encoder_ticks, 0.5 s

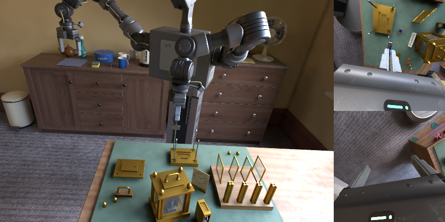R joints 4 131 -3 112 -74 38 115, 339 -555 405, 0 0 -100, 0 100 0, 110. L joints 123 18 -119 110 -63 24 110, 496 147 283, 0 0 -100, 94 35 0, 5. Torso joints 752. Base. Camera 1254 394 765, -81 -31 -50, -40 91 7
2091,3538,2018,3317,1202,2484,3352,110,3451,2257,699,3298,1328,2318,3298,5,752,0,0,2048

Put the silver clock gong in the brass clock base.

2089,3537,2016,3313,1203,2484,3348,110,3450,2254,699,3295,1328,2319,3298,0,752,29,0,2027
